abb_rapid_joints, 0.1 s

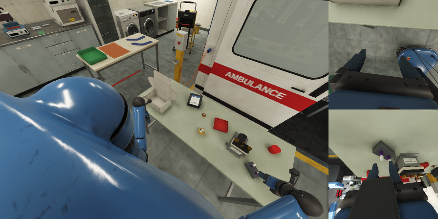R joints 26 2 111 20 -88 143, 511 -339 107, 50 14 -86, -26 97 0, 32. L joints 45 0 115 1 -106 127, 350 476 93, 13 9 -99, -14 -98 -11, 94. Torso joints 730. Base. Camera 87 48 827, 46 39 -80, 65 -76 0
T_ROB_R: MoveAbsJ [25.6,1.7,110.7,19.7,-88.1,142.9], vmax, fine, tool0;
T_ROB_R: g_MoveTo 32.0;
T_ROB_L: MoveAbsJ [44.7,0.1,115.2,1.4,-106.4,127.3], vmax, fine, tool0;
T_ROB_L: g_MoveTo 94.0;
Set_torso [729.7];
Set_base [0.0,0.0,0.0];

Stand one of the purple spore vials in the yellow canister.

T_ROB_R: MoveAbsJ [25.0,2.0,105.5,19.6,-83.2,141.8], vmax, fine, tool0;
T_ROB_R: g_MoveTo 26.0;
